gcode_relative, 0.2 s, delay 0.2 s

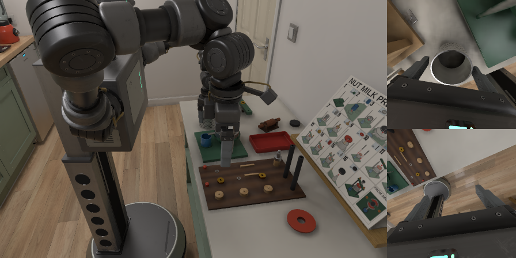R 422 -387 398, 0 0 -100, 0 -100 0, 110. L 403 295 58, -1 1 -100, -58 -82 0, 103. Base. Camera 370 -865 768, -3 83 -56, 100 2 -2

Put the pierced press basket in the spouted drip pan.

T2 G91 G1 X0.2 Y0.1 Z0.4 A0.0 B0.0 C0.0 S63.0
